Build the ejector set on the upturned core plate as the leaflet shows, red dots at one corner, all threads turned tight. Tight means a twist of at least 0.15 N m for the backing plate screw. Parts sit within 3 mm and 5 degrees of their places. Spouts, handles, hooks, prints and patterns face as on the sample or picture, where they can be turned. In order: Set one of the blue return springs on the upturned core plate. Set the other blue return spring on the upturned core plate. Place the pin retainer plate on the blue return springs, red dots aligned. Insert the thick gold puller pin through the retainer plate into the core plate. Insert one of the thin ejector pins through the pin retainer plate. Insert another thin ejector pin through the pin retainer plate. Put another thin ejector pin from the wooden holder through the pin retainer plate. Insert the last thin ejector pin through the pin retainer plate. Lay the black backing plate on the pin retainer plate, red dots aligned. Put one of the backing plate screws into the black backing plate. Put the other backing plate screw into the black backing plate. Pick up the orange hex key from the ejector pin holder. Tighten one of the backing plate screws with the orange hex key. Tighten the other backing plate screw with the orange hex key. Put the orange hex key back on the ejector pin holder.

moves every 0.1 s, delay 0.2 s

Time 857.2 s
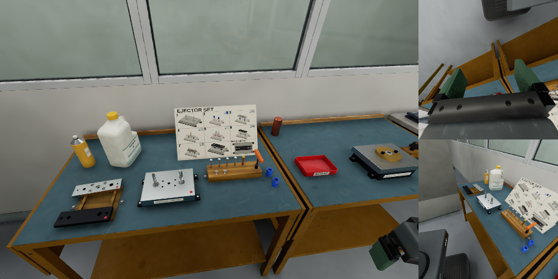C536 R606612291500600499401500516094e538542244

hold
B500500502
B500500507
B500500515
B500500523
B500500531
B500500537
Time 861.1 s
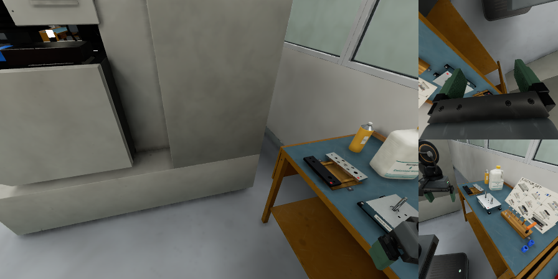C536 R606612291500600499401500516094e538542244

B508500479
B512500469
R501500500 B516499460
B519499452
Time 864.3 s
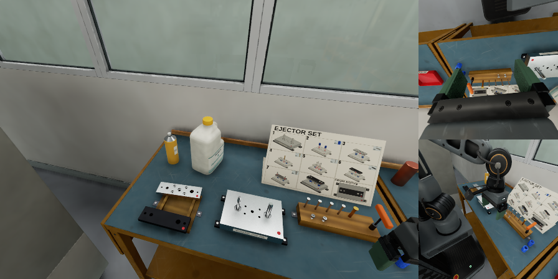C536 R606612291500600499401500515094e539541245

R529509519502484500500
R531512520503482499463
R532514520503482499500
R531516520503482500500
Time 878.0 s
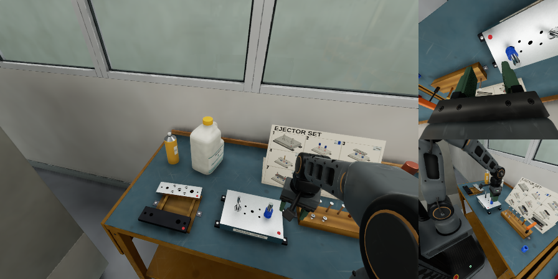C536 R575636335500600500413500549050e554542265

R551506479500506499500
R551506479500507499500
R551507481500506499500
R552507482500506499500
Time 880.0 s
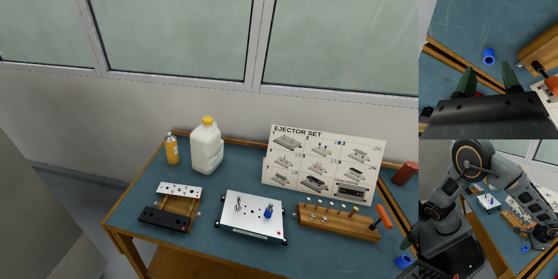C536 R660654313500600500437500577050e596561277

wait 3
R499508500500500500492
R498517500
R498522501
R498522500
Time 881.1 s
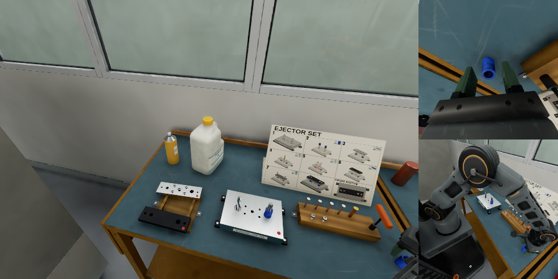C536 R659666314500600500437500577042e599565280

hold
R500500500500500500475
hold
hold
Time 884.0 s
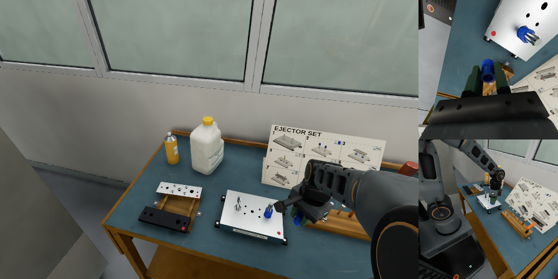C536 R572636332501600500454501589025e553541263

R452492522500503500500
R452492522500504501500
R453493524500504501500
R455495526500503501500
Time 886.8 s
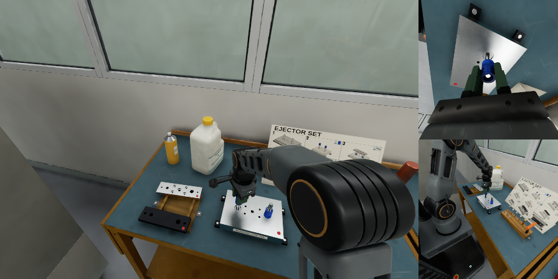C536 R531648355501600500465500594025e543549288

R500514500
R500507500
R500507499
R500507499499500501500
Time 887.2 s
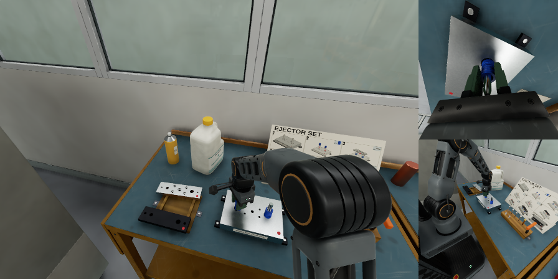C536 R530654356501600501465500594025e543551291

hold
hold
hold
hold
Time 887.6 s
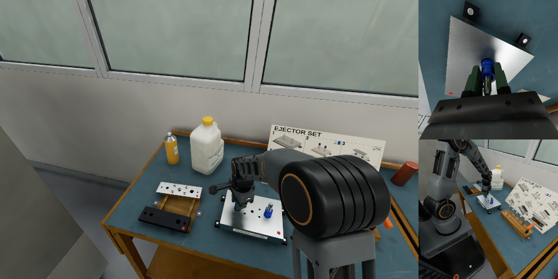C536 R530654356501600501465500594025e543551291

hold
R500502498
R500498498
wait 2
R500501500
R500503499
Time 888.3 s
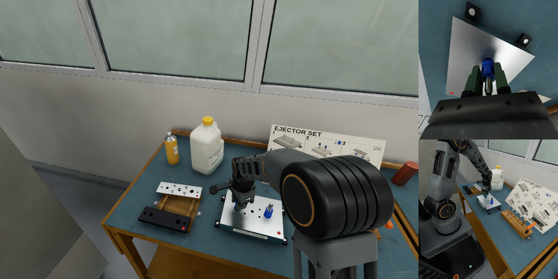C536 R530654355500600500465500594025e543550290

R500505499
R500506500
hold
hold
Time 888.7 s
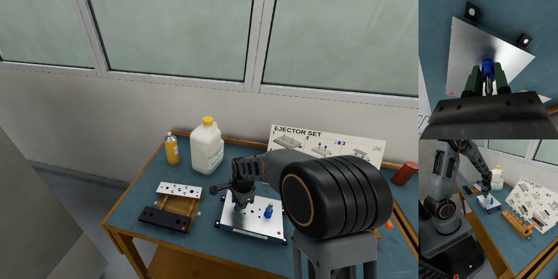C536 R530654355501600500465500594025e543551291

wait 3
R500502499
R500498500
R499498500
hold
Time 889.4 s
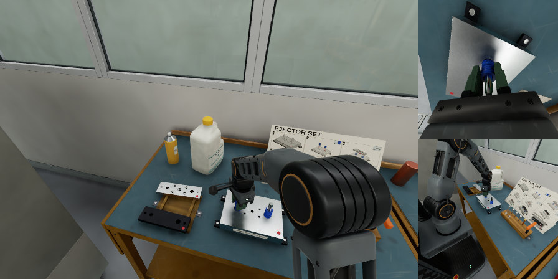C536 R530654355501600500465500594025e543551290

R500502500
R500504500
R500505500
R500504500
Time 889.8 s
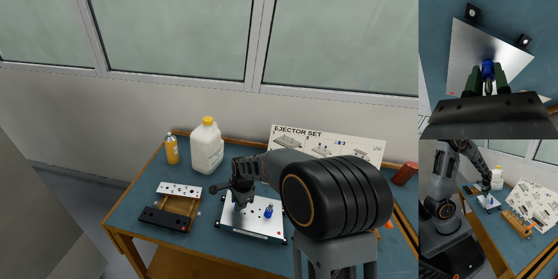C536 R530654355500600500465500594025e543551290

hold
hold
hold
R500500500500500500513
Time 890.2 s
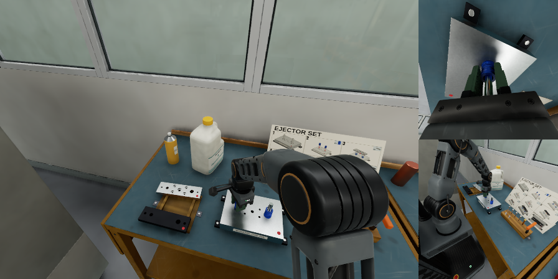C536 R530656355500600500465500594025e543551291

hold
hold
hold
hold
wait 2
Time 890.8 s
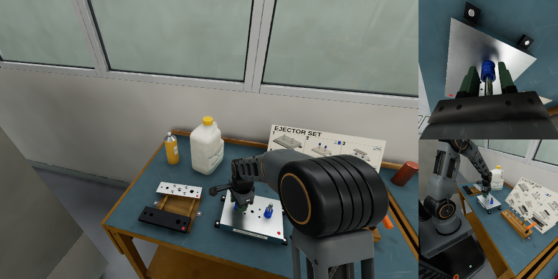C536 R530656355500600500465500594038e543551291

hold
R500490500
R500478500500500500540
R500465500500500500540
R497460501500501500540
R484465506500504500538
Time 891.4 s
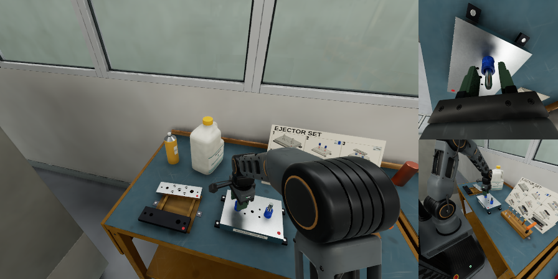C536 R530647355500600500465500594044e543549287

R470476512500507500500
R460490517499509500500
R455498519499510500500
R453503519500510500500
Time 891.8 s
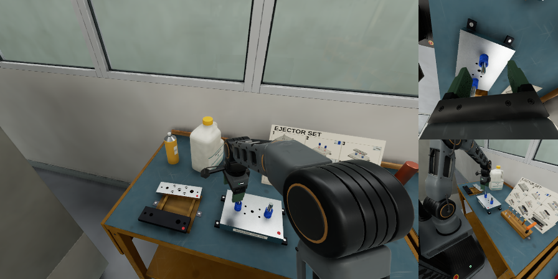C536 R519637360501600500473500596080e540549286

R453504519500510501500
R454505520500511501500
R454507520500511501500
R454509519501510500500
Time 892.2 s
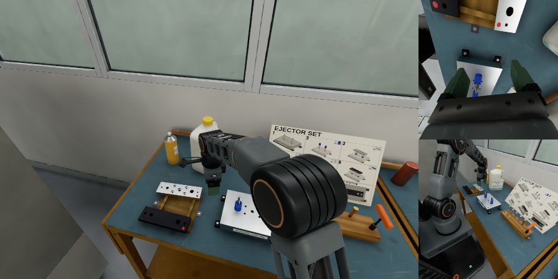C536 R502638366500600499486501599082e534554293

R455509519501510500500
R455511519500510501500
R457513518500510501500
R462515516500509500500
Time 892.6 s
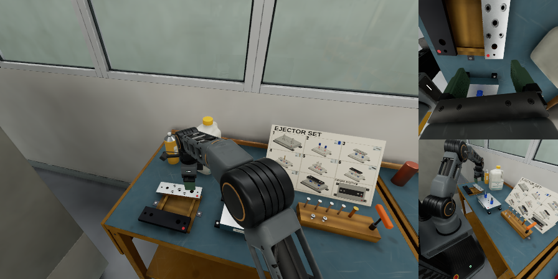C536 R480642375501600500504500600082e520569305

R469516514501508500500
R482518509501505501500
R492517504
R498510501
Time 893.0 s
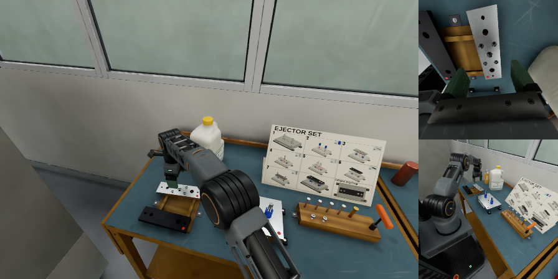C536 R467648380501600500515500599082e513581310

R500504500500500500500
hold
hold
hold
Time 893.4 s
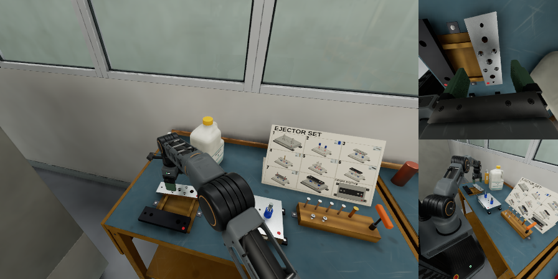C536 R466652381500600500515500599082e512584311

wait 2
R504510500500500500491
R508521499
R509529499
R508531499
R505528499
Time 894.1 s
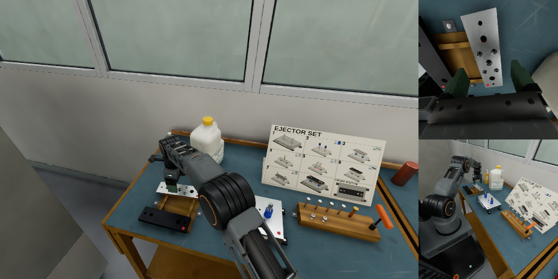C536 R468658381500600500515500599080e512585312

R502520500
R500511500
hold
hold
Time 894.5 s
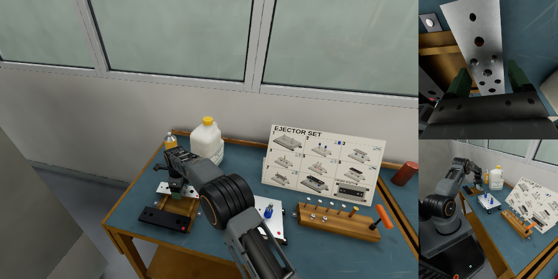C536 R470668380500600500515500599073e512588313

R500500500500500500472
R500500500
hold
hold
hold
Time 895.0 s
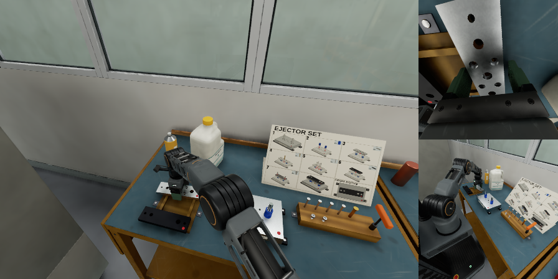C536 R470668381500600500515500599066e512588313

hold
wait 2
R501489501
R504478502500501500500
R517469505
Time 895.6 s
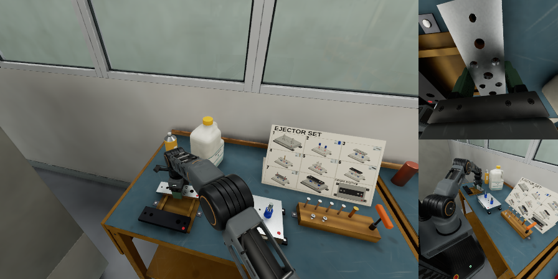C536 R470668380500600500515500599058e512587313

R533466507500501500500
R544469503500501500500
R547473495500502500500
R548476489
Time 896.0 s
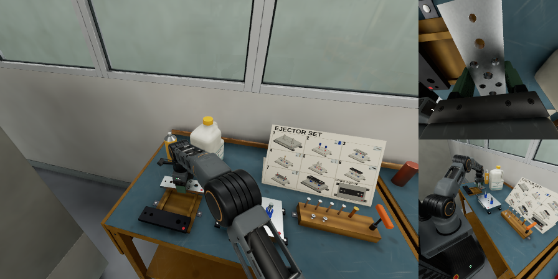C536 R477659382501600499516500599058e517581312

R548477487500502500500
R548479485
R548480483500501500500
R548480481500502500500
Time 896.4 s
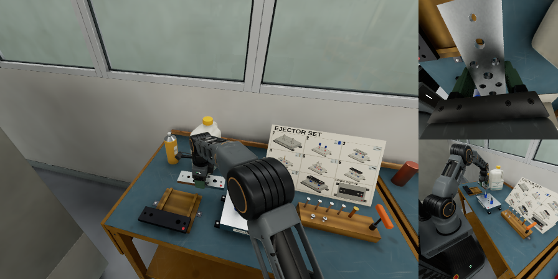C536 R500648378500600500519500598058e530564304

R547481479
R547482478500501499500
R546483477500501499500
R545485474500502500500
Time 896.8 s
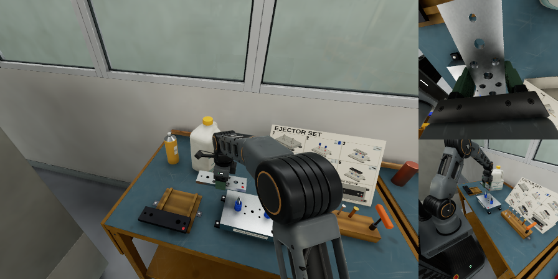C536 R520641371500600500521500598058e540554295

R543488472500502500500
R537492469
R527497470500501499500
R514505478
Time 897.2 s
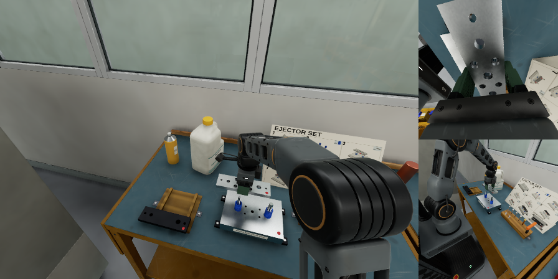C536 R536637362500600500523500597058e546548286

R505510488499501500500
R501508496
hold
hold
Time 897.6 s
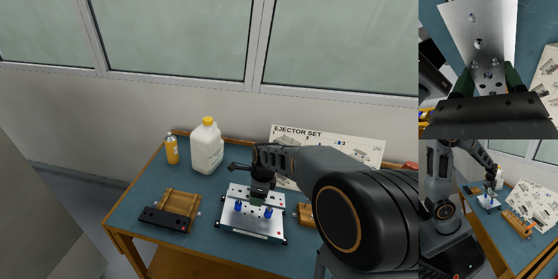C536 R544639352500600500524500597058e548545279

hold
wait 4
R500498499
R500500499
R500502499
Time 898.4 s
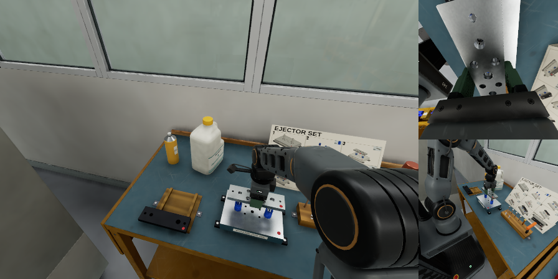C536 R544640352500600499525501597058e548546280

R500503499
R500503499
R500504500
R500507500
